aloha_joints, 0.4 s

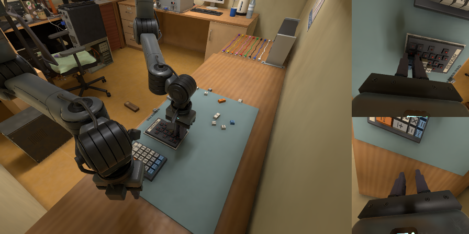R joints -14 2 -1 108 19 -95 43, 348 -270 100, 0 0 -100, 87 49 0, 28. L joints -1 -5 -43 83 45 -85 88, 337 8 44, -1 0 -100, -100 0 1, 16. Torso joints 625. Base. Camera 526 -348 537, -36 61 -71, 85 52 2
[-0.017, -0.081, -0.743, 1.456, 0.779, -1.476, 1.542, 0.17, -0.241, 0.028, -0.020, 1.889, 0.333, -1.653, 0.748, 0.30, 0.625, 0.000, 0.000, 0.000]

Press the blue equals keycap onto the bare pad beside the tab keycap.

[-0.018, -0.080, -0.745, 1.461, 0.780, -1.478, 1.542, 0.33, -0.241, 0.027, -0.020, 1.888, 0.333, -1.651, 0.748, 0.30, 0.626, 0.000, 0.000, 0.000]
